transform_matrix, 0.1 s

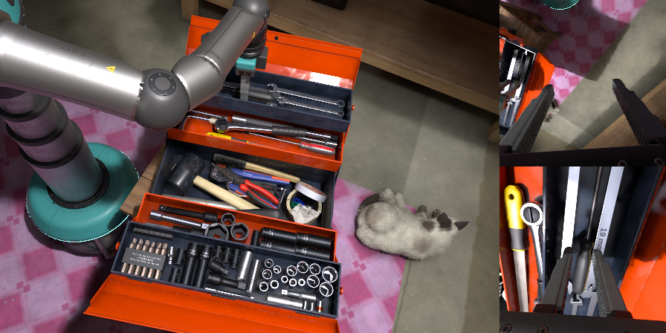R 485 -151 172, 3 -1 -100, 47 88 1, 26. L 398 118 442, 0 0 -100, 0 100 0, 80. Camera 228 -680 897, 24 41 -88, 93 -35 9
right matrix: -0.884 0.466 0.031 0.485 0.466 0.885 -0.007 -0.151 -0.031 0.008 -1.000 0.172; gripper: 0.026
left matrix: -1.000 -0.001 -0.001 0.398 -0.001 1.000 0.000 0.118 0.001 0.000 -1.000 0.442; gripper: 0.080

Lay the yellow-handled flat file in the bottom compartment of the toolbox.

right matrix: -0.884 0.466 0.032 0.485 0.466 0.885 -0.008 -0.152 -0.032 0.008 -0.999 0.172; gripper: 0.036
left matrix: -1.000 -0.001 -0.001 0.398 -0.001 1.000 0.001 0.118 0.001 0.001 -1.000 0.442
